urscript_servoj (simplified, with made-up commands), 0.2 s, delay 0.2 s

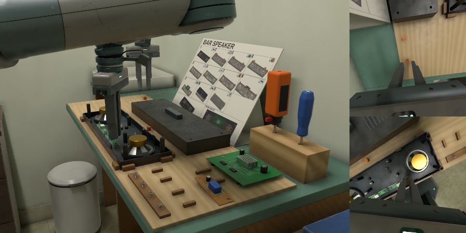R joints 100 33 -104 133 -89 78 145, 428 -112 858, 0 0 -100, -72 -70 0, 12. L joints 91 34 -91 67 91 -89 -65, 748 297 867, 0 0 -100, -99 14 0, 27. Torso joints 610. Base. Camera 97 -878 1167, 54 78 -31, 82 -57 -1
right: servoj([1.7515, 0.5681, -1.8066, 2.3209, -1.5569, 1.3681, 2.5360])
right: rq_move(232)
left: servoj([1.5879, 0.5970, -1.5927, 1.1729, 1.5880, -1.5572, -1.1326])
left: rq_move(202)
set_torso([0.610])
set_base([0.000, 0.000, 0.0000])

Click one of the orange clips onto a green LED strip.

right: servoj([1.7433, 0.5572, -1.8188, 2.3196, -1.5757, 1.3743, 2.5474])
right: rq_move(255)
left: servoj([1.5880, 0.5961, -1.5923, 1.1732, 1.5881, -1.5579, -1.1317])
set_base([0.000, 0.000, -0.0001])
